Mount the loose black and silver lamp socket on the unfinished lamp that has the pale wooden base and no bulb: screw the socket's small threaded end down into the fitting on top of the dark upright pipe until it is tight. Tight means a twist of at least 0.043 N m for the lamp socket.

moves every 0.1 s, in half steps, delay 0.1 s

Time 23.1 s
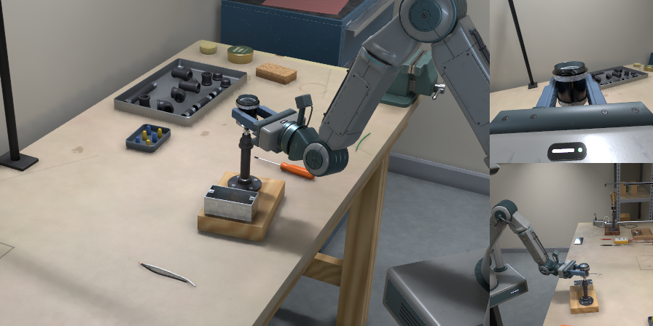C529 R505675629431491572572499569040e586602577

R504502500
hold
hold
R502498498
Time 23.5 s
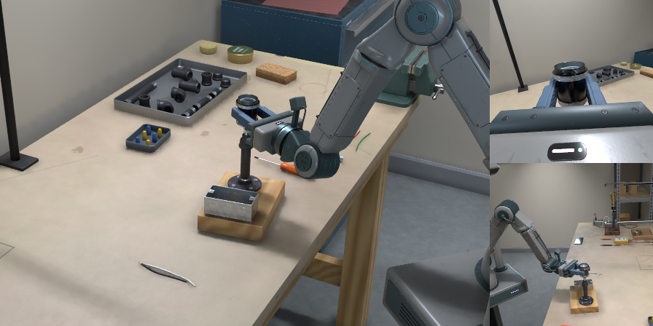C529 R505675629437491577578500563040e584603575

R502494498
R502492498
R502492498500500500500
hold
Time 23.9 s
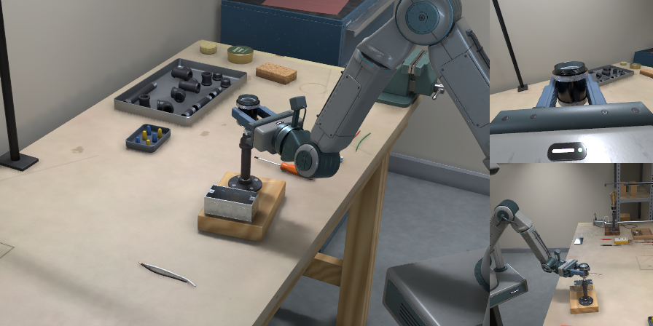C529 R506675629437491578578499563040e584602575

hold
R502498500
hold
hold
hold
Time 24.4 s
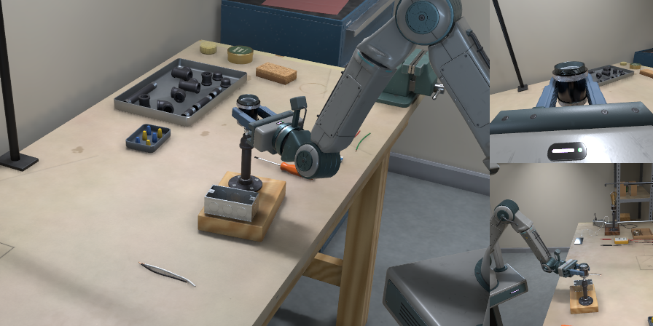C529 R506675629437491577578499563040e584602575

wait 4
R502498500500500500530
hold
hold
R500504500
hold
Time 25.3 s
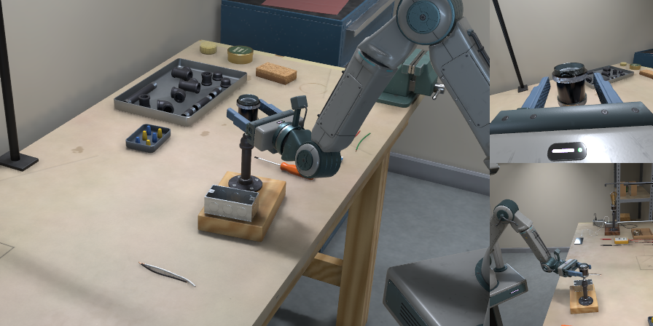C529 R506675629437491577578499563070e584602575

R500500500498498498500
R498496500495498493500
R498496500489494487500
R498498498483490482500
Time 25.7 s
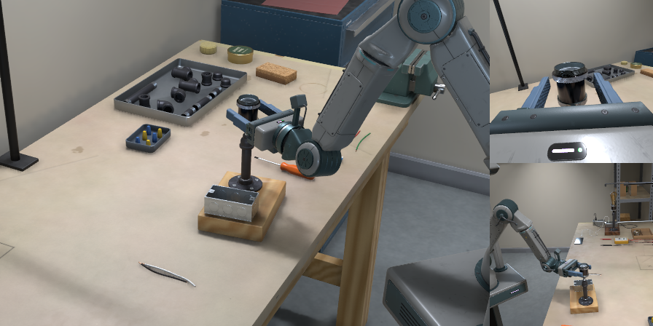C529 R506675630437494577577499563070e585601575

R498502498478486476500
R498502498476486474500
R498500498476484474500
R498502498476484474500
